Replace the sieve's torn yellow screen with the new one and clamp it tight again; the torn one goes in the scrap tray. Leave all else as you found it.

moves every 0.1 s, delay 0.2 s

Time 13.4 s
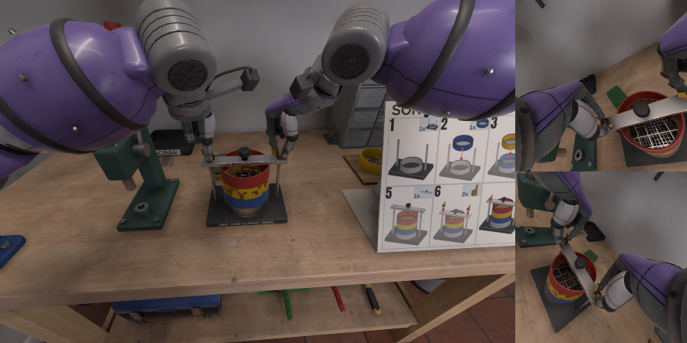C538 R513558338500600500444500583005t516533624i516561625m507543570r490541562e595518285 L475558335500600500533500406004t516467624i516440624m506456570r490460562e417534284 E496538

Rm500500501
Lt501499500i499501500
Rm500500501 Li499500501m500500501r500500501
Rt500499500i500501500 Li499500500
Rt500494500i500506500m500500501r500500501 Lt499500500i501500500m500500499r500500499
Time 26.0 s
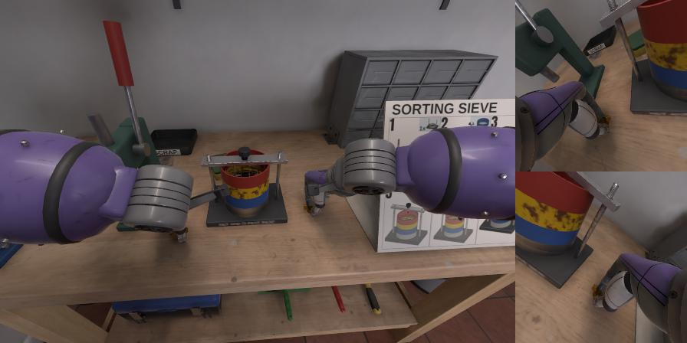C538 R535596332500600500484500599005t515532624i516560626m507544566r490541559e607534277 L459596312500600500563500423005t515467625i516439625m507455562r490457556e405526275 E496538

R499487500t500494500i499507500m500500501r500500501 L501486500t500506500i499494500m500500502r500501502
R499479500500500501500t500489500i499511500m500500502r500499504 L501480500501501499500t500511500i499489500m500503504r500501505
R497469500499499503500t500485500i500515500r500499506 L502471502502503495500t500513500i499488500m500500505r500501505
R496460500499498506500t500483500i500517500m500500502r500499505 L504462503504505491500i500492500m500500506r500501505e486482482
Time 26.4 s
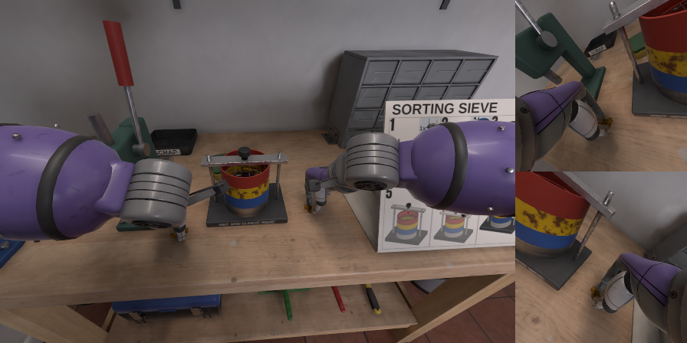C538 R535593332500600500484500599010t515529624i515564626m507544567r490541558e608532276 L459593312500600500563500423009t515470625i516436625m507455563r490457556e405525274 E496538

R493452501498498509500t500482500i500517500m499500506r500500504 L506454505506507487500m499500506r500501505
R492448501497497511500t500482500i500517500 L508450506507509484500m499500506r500501504
R490447501497497512500t500482500i500516500e502483494 L509449507508511481500r500501503
R489446502497497513500t500484499i500516498 L510449509509512479500
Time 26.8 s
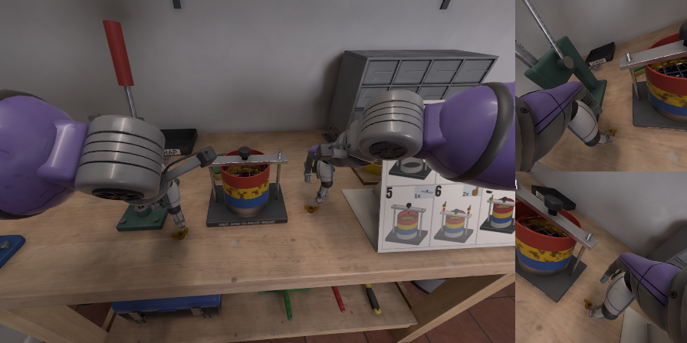C538 R533577332492600498482500598039t515510625i515584626m507543570r490540565e609527274 L461577314512599505558497418027t515482625i515424626m507456570r490459563e399519267 E496538

R487446502497497514500 L514455512509512479500m500500501
R484446502497496515500t501495499 L520463516509511479500
R481449502497496514500 L528476522509511479500
R480454502497497513500t500499500e490487507 L534488526509512478500e503512507
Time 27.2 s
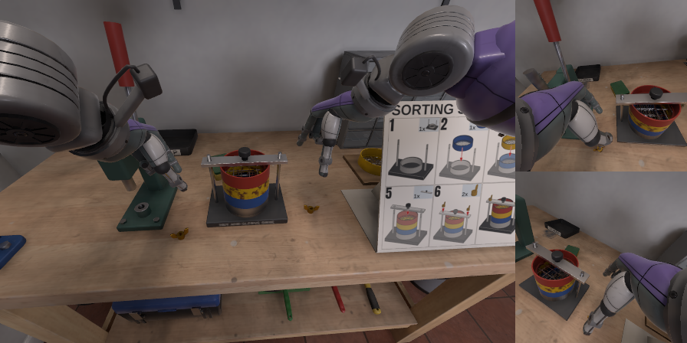C538 R529557332476597494479501598068t515490624i515602625m506543574r490540566e609521273 L466559317537592512544494411028t515483625i515424626m506456573r490460566e390519256 E496538

R481461502498498511500e490488506 L539497529509512478500e507514515
R485470501498498508500e491491506 L540501529509511480500
R491483501499499505500 L536503525507509483500
L529503521506507486500
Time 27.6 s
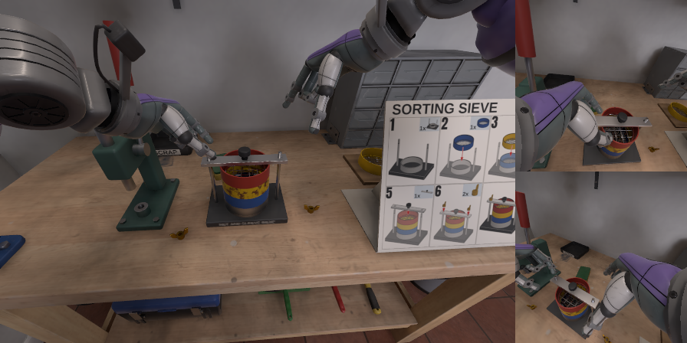C538 R519534333457590488473500596071t515488623i515605624m506543574r490540566e606516275 L481549328567573514525496403028t515483625i515424626m506457574r490460566e391523258 E496538

L516503512503503492500
hold
hold
hold
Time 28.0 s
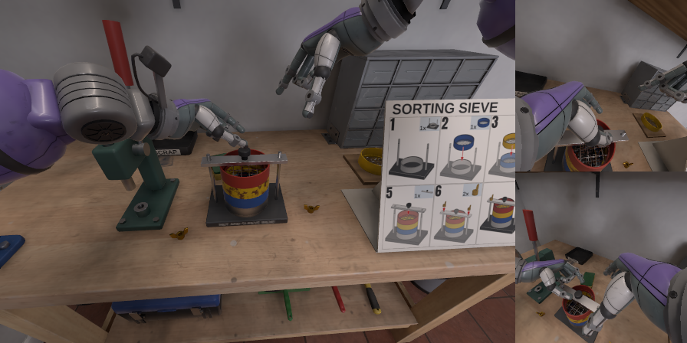C538 R516530333453587487472500596071t515488623i515605624m506543574r490540566e604515276 L493549336580558511514500401028t515483625i515424626m506457574r490460566e395528265 E496538

hold
Ri501501500
Rt500497499i501505498m500501505r500500501
Rt499489495i503513494m499512524r499502515
Rt498482490i504520488m498546540r497525542
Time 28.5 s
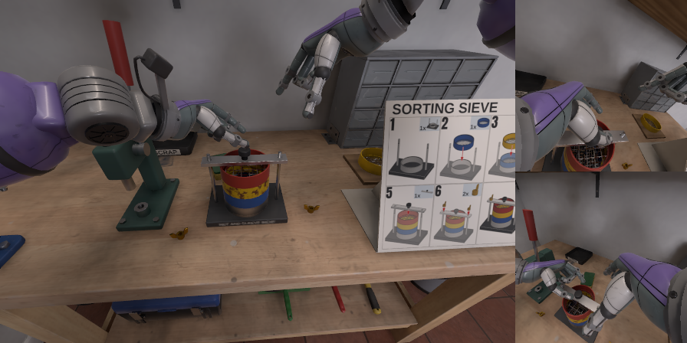C538 R517530333453587487472500596072t515488623i515605624m506543574r490540566e604515276 L494549337581557512514500401028t515483625i515424626m506457574r490460566e395529265 E496538

Rt502481486i505520485m498577529r497561546
Rt500486488i503515488m499574508r498587520
Rt501493493
Rt498497497i501504496
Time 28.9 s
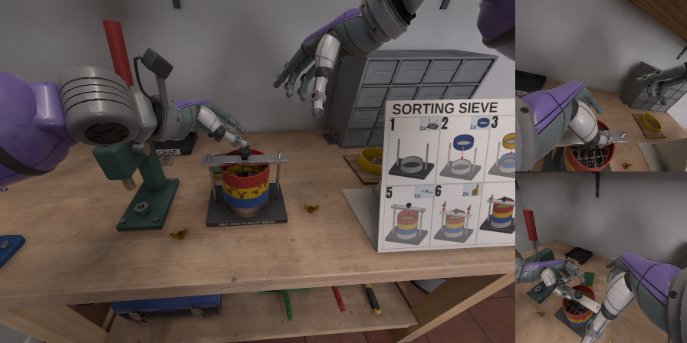C538 R517530333453587487472500596096t515468611i520625613m504602617r487580615e604515276 L494549337581557512514500401028t515483625i515424626m506457574r490460566e395529265 E496538

Rt499499499r501509494
Rt500500499 L500501500t500496500i500503500
L500504500t500494500i500505500
L500508500i500505500
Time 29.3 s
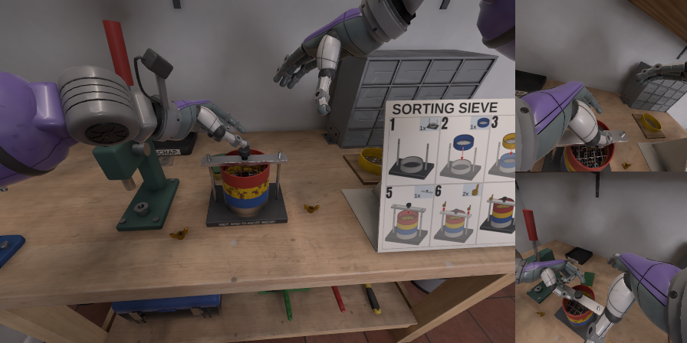C538 R517530333453587487472500596096t514464607i521630607m504630608r487630605e604515276 L494549337581557512514500401027t515483625i515424626m506457574r490460566e395529265 E496538

L499513500t500495500i500506500
L499517500t500495500i500506500
L500517500t500495500i500506500
L500514500t500495500i500506500
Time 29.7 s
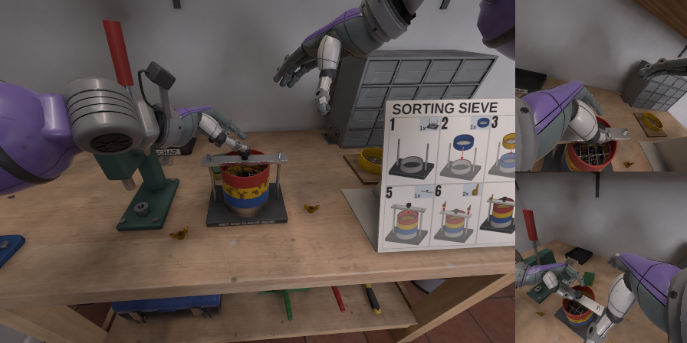C538 R517530333453587487472500596096t515464606i521630607m504630608r488631604e604515276 L493553337581557512514500401018t515476625i515430626m506457574r490460566e395531265 E496538

L500508500t500495500i500506500
Lt500498500i500506500
Lt500495498i500506498
Lt501487496i502514495m500500498r500500498
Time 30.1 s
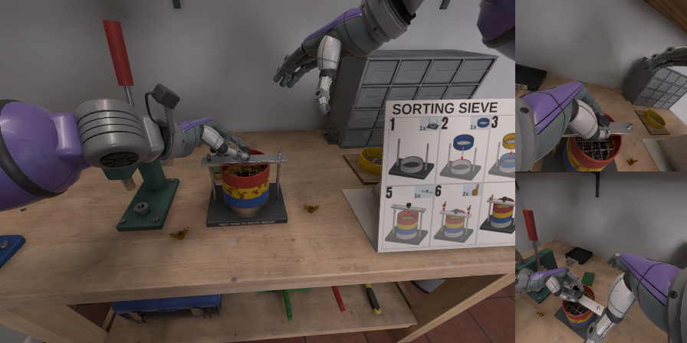C538 R517530333453587487472500596096t515464606i521630607m504630608r488631604e604515276 L493558337581557512514500401011t515472625i515436626m506457574r490460566e395534265 E496538

Lt501478493i503520492m500500497r500500497
Li504520492
Lt502477493i504520493m500500497r500500497
L500499500m500500497r500500497
L500494500i502520492m500500497
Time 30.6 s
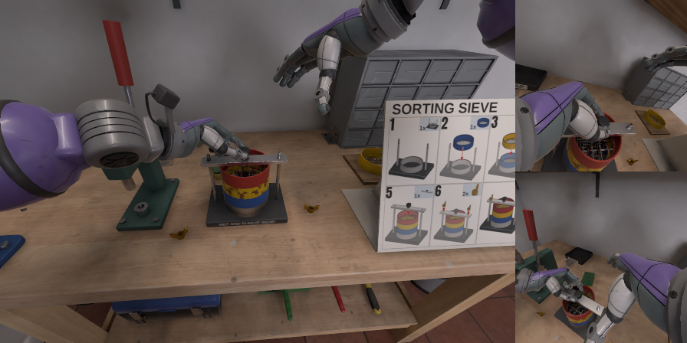C538 R517530333453587487472500596096t515464606i521630607m504630608r488631604e604515276 L493558337581557512514500401009t515471624i516438625m506456571r490460563e395534265 E496538

L500487500501501500500m500500497r500500497
L501481499
L501479496m500500497r500499497e499486498
L505481488
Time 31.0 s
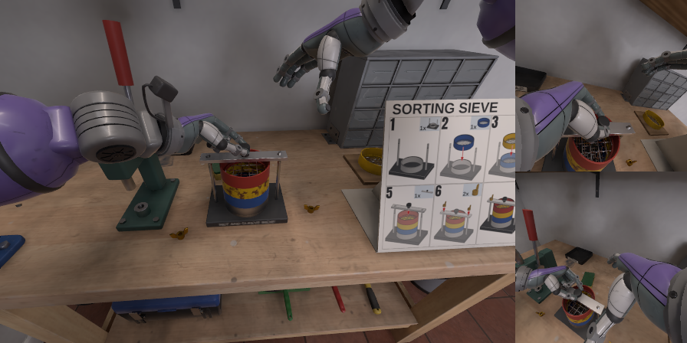C538 R517530333453587487472500596096t515464606i521630607m504630608r488631604e604515276 L493555336581557511514500401009t515471624i515437625m506456567r490459559e395533265 E496538

R499501500 L508486478m500500497
R491507501 L513493467m500499498r500499499
R481514502 L516501461
R472521504 L516512461e501506501
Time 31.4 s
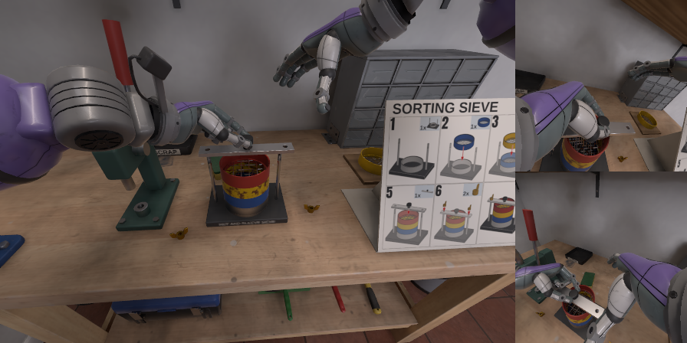C538 R516530333453587487473500596096t515464606i521630607m504630608r488631604e604515276 L496547330581557512514501401009t515471624i515437625m506456564r490459557e394529264 E496538

R467526505 L514522465e501510502
R465530505500499500500 L511535473497504500500e500517501
R467530505 L508545480495507500500e498522499
R474529505 L506551486495507500500
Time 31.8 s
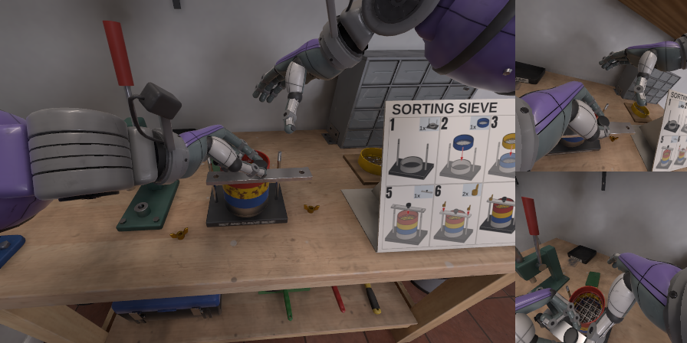C538 R504540335454588486472500596096t515464606i521630607m504630608r488631604e599516281 L502554314581557511513501401009t515471624i515437625m506455563r490458556e394531265 E496538

R481525503 L505552488497505499500
R491519501 L504549490500502498500
R496514500 L503547491502499498500e502539492
R499508500 L502539493503496500500e504534494
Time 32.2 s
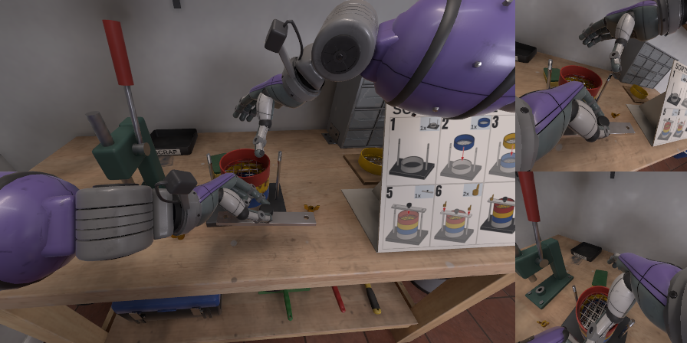C538 R494551336454588486471500596096t515464606i521630607m504630608r488631604e592519287 L505575308582557501505495400009t515471624i515437625m506455563r490458556e394543264 E496538

L501531496503494501500e506530495
L500521498503494501500e505521497
L500512499502495501500
L500506499
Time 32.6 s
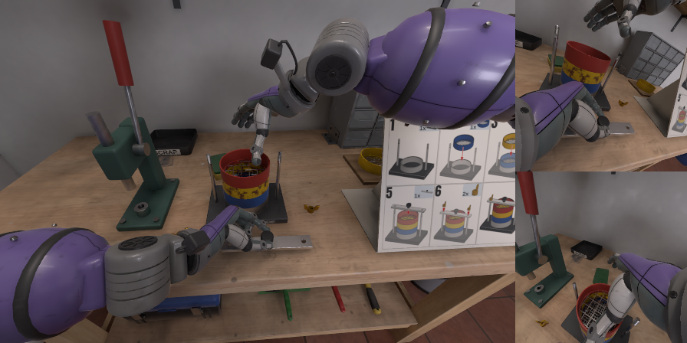C538 R494554336454588486472500596096t515464606i521630607m504630608r488631604e592521288 L506590306582557508511499401009t515471624i515437625m506455563r490458556e396558261 E496538

hold
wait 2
R500499500t500502503i500495504m500497503r500497503 Lt501483495i502516495m500500499r500499500
Rt500508507i500493505m500491507r500492508 Lt500494499i501505499m500500499r500499500
Rt500510508i500493505m500495504r500490509 L500499500t500501500i500499500m500500501r500501500
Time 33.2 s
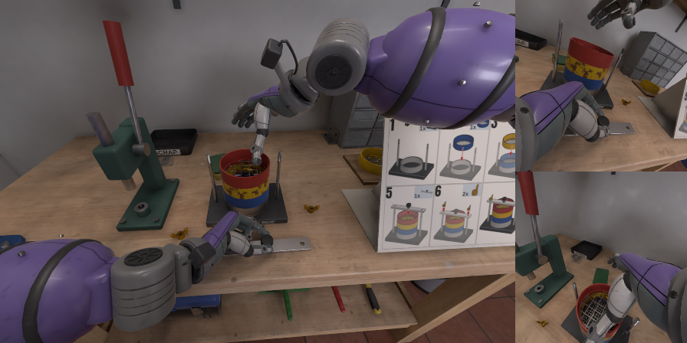C538 R494554336454588486472500596096t515464606i521630607m504630608r488631604e592521288 L506592306581557512514500401009t515471624i515437625m506455563r490458556e397561261 E496538

Rt500503503i500494504m500495504r500495504 L500499500500501500500t500501500i500499500m500500501r500501500
R500501500t500500501i500496504m500496504r500496502 L500497500500502500500t500502500i500499500
Rt500499500i500497503m500496503 L500493501499502499500t500502500i500499500
Rt500502501 L500486501498504499500t500505500i500495500m500500501r500500502
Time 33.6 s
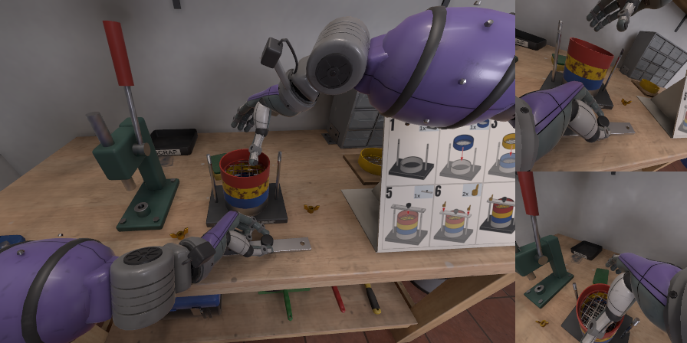C538 R494553336454588486472500596096t515472613i521621614m504623614r488622612e592521288 L506592306581557511513500401013t515473625i515435626m506455564r490458556e397561261 E496538

Rt500503501 L498478501497507499500t500510500i500489500m500502504r500501505
Rt500501500i500497501m500499500 L488468498497511502500t500514500i500485500m500502505r500502506
Rt500501501i500499500m501500500 L477459496496514505500t500516500i500483500m500501507r500501506e479439487
R500502500m501500500 L473449495497513508500t500517500i500483500m500500506r500501505e481430482
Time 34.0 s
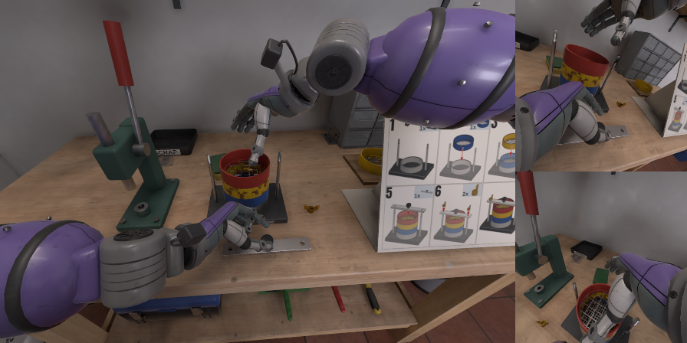C538 R494554336454588486472500596096t515473614i521619616m504620617r488620613e592521288 L505585306582557503505497400023t515480625i515427626m506457566r490459560e395555262 E496538

R500505500i500502499m500501500 L473439496499511511500t500518500i500482500m500499505
R501511500i500501500 L481439496503506511500t500518499i500484499r500500502
R500516500e501504500 L488440499507501509500t500514498i500488498
R500520500e501505500 L487448506507500509500i500494498e501481494
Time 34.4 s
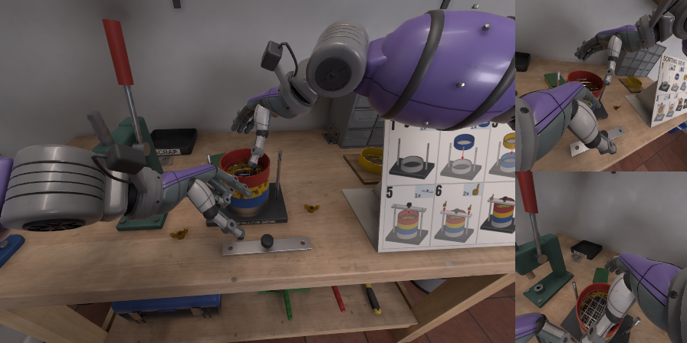C538 R494554336454588486472500596096t515474615i521619616m505620617r488620613e592521288 L495567304575565489491494401052t515499625i515407626m506457573r490460565e388530255 E496538

R500520500 L480456515505502510500e500478491
R500521500500501500500 L472465522502504510500
R500518500 L465467527502505510500
R500512500 L470474531501503510500
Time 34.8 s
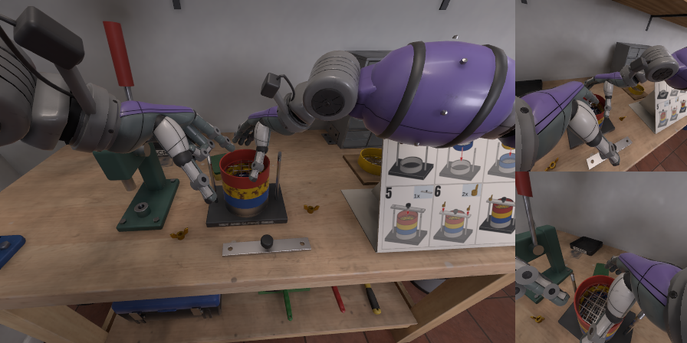C538 R494562336454588486472500596096t515474615i521619616m504620617r488620613e592524288 L488546306566575494489501401071t515512623i515395624m506456574r490460566e387519250 E496538

L483480534501499510500
L496486533500496509500
L501489529500495508500e519482519
L501494519501496505500e513486511
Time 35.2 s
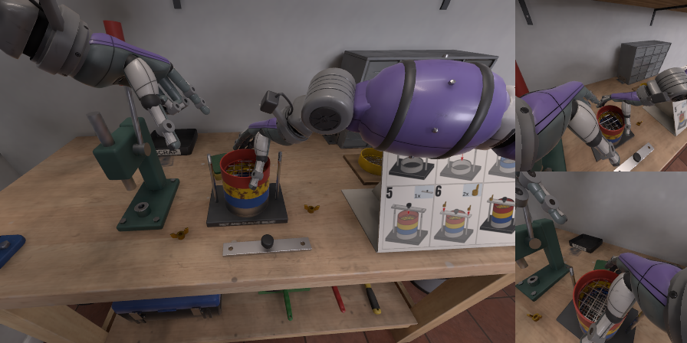C538 R494567336454588487472500596096t515474615i521619616m504620617r488620613e593527288 L476533320553584493487501401072t515512623i515395624m506456574r490460566e389513251 E496538

L500497509
L500500502
L500500500500500500500
hold
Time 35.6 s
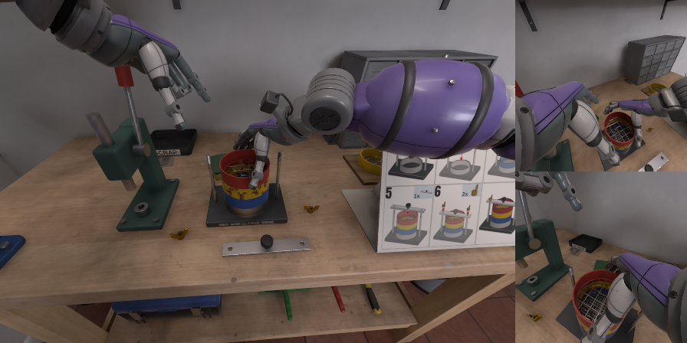C538 R494567336454588487472500596096t515474615i521619616m504620617r488620613e593527288 L476531327548587496491500400072t515512623i515395624m506456574r490460566e394508257 E496538

hold
hold
hold
R500499501
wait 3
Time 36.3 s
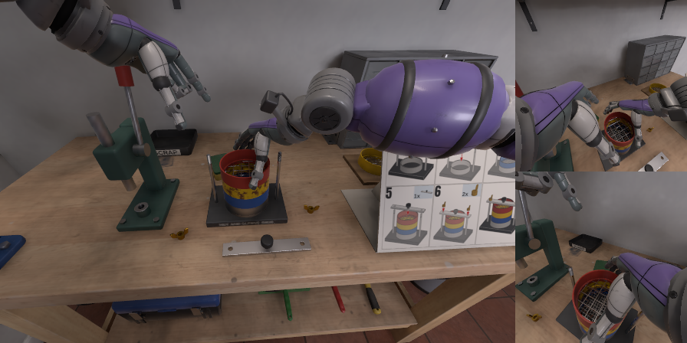C538 R494567336453588487472500596096t515474615i521619616m504620617r488620613e593527288 L476531327548588496491500400072t515512623i515395624m506456574r490460566e394508257 E496538

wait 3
Rt502499501i501496503m500496504r499496504
Rt504506505i501489505m500490504r499489504
Rt505515508i501489505m500488503r499488504
Rt501514506i500488504m500488503r499488504
Rt499513504i500488503m500490502r500488503
R500500500t497509502i499488503m500491502r500488502
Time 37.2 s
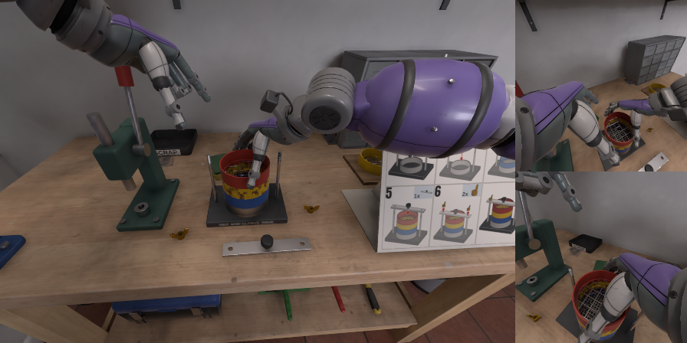C538 R494567336453588487472500596096t518477618i522612620m504614620r487613617e593527288 L476531327548587496491500400072t515512623i515395624m506456574r490460566e394508257 E496538

Ri499488503m499489502r501488502
Rt499508502i499488502m499488501r501488501
Ri499488502m499488501r501488501
Rt498509502i499488502
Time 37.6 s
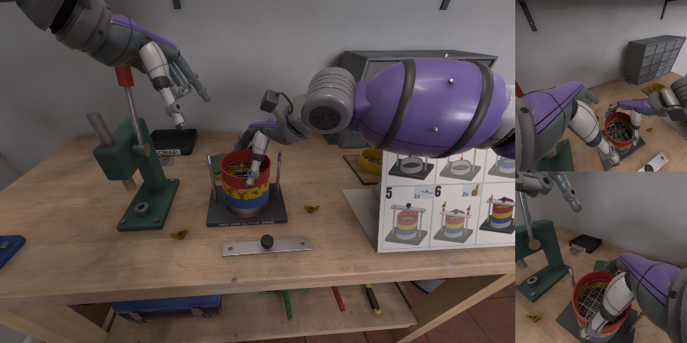C538 R494567336453588487472500596096t517483621i522603623m504604623r487600620e593527288 L476531327548587496491500400072t515512623i515395624m506456574r490460566e395508257 E496538

Rt496510503i499488502
hold
hold
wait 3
Lt500501500i501498499m500500501
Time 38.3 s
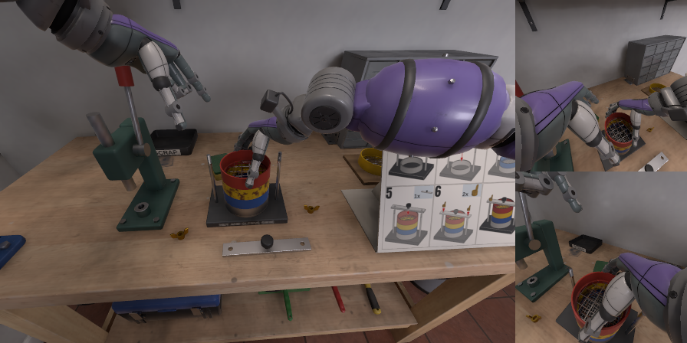C538 R494567337453588487472499596096t519480620i522601623m503602623r486597620e593527288 L476531327548587496491500400072t515512623i515395624m506456574r490460566e395508257 E496538

Lt501506497i502491496m499496513r500500506
Lt500514493i504485492m498473535r498491529
Lt502519487i505479486m498436538r496453548
Lt500517487i504486489m499422519r494419534
Li502490491m500444500r497421508
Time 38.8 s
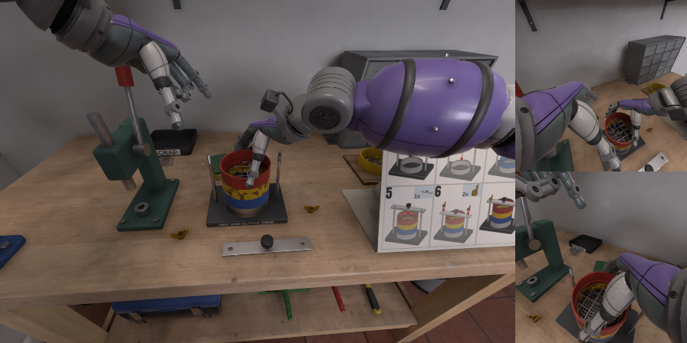C538 R494567337453588487472500596096t519480620i522601623m503602623r486597620e593527288 L476531327548587496491500400085t515519620i517387620m505451590r490460576e395508257 E496538

Lt496505496m500475494r502458493
Lt499502498m500490496r503484492
Lt499501499r502493496
R500496499 Lm500496498
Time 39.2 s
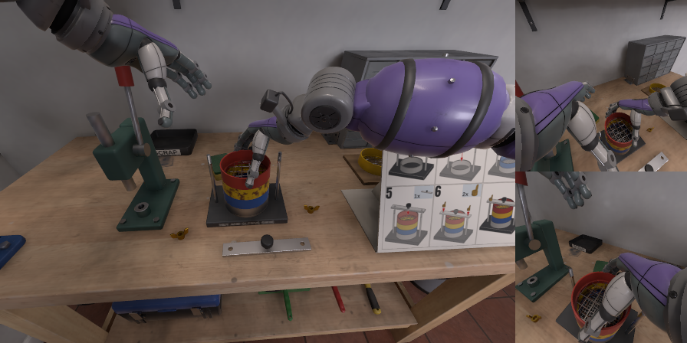C538 R494567337453588487472500596096t519480620i522601623m503602623r486597620e593527288 L476531327548587496491500400096t514536607i521371607m504375611r486375608e395508257 E496538

R500488500 L500501500t501500499
R500478500 Lr500500499
R500472501
R500469500
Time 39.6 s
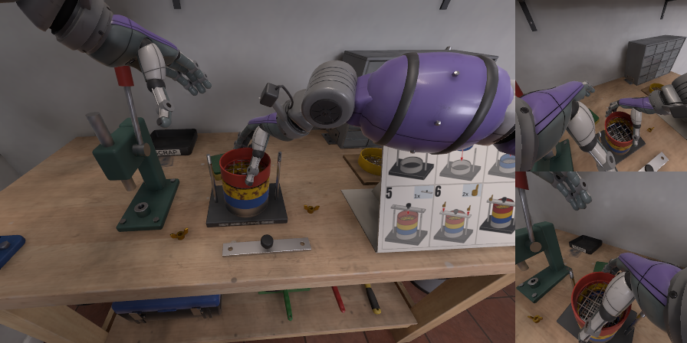C538 R494565336454588487472500596096t518480620i521601623m503601623r486597620e592526288 L476531327548587496491500400096t514536606i521370607m504370608r487369605e394508257 E496538

R501467500
R507468497 L505504502
R515471493500502500500e511486489 L514511506500501500500
R525474488500503500500e519488483 L524520511
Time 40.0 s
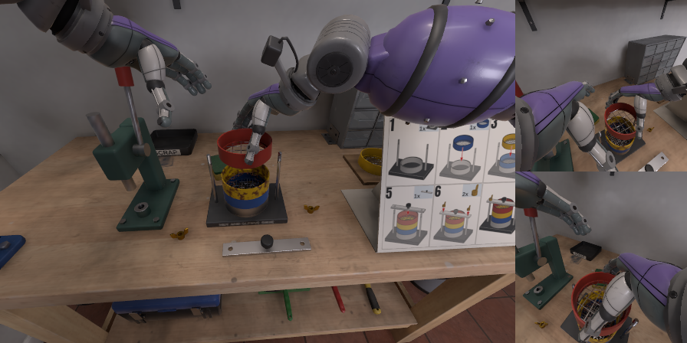C538 R494551336453588487472500596096t518480620i521601623m503601623r486597620e592521288 L476532327548587496491500400096t515536606i521370607m504370608r487369604e394508257 E496538

R534478484499504500500e525492478 L531526515500502501500
R541478480500505500500 L533531516500502500500
R545480478500505500500 L530534514
R545481477499505500500 L522534510501501500500
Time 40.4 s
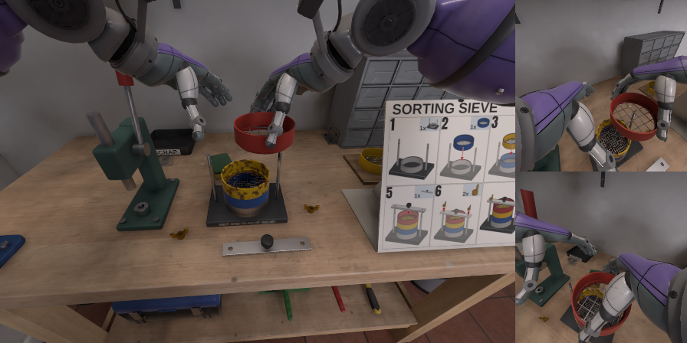C538 R506541331453587489477500597096t518480620i521601623m503601623r486597620e599516281 L487540332547588494488500401096t515536606i521370607m504370608r487369604e400509264 E496538

R547481477499506500500 L515533507e510509513
R547481477499506499500 L508527504500501500500e505509508
R546481478499505499500 L503520501e501508504
R545481478500505500500 L500514500e499505501
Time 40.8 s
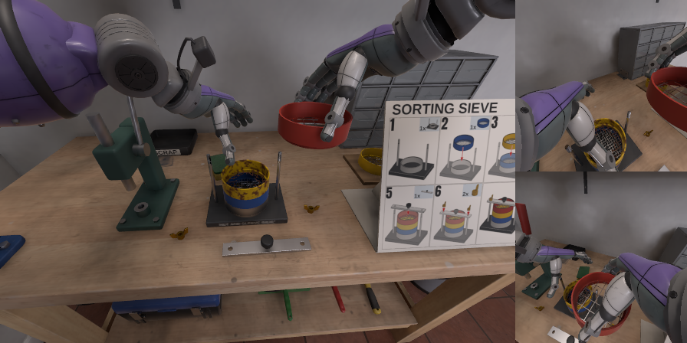C538 R525533322452587493486500599096t518480620i521601623m503601623r486597620e612517267 L495554336547588494487500401096t515536606i521370607m504370608r487369604e406513272 E496538

R544482478500505500500 L500506500
R540484480499504500500
R534486484499504499500
R522491490
